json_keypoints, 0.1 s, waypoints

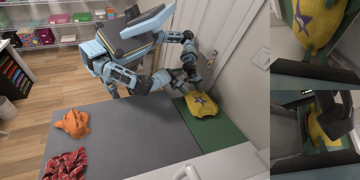R 494 220 826, 76 28 -59, 65 -33 68, 22. L 558 322 832, 71 -3 -70, -66 32 -68, 22. Base. Camera 721 -510 1553, -51 46 -73, 67 74 0
{"right": {"points": [402.7, 186.0, 896.7, 480.4, 226.6, 812.0, 507.8, 212.5, 840.9]}, "left": {"points": [472.8, 324.7, 916.0, 544.2, 328.3, 817.3, 572.2, 314.9, 846.2]}, "base": [0.0, 0.0, 0.000]}

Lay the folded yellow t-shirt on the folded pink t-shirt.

{"right": {"points": [391.8, 180.4, 911.3, 468.7, 220.7, 825.8, 496.4, 206.8, 854.6]}, "left": {"points": [463.1, 322.5, 932.8, 533.9, 326.5, 833.7, 562.1, 312.9, 862.4]}, "base": [-0.1, -0.1, 0.000]}
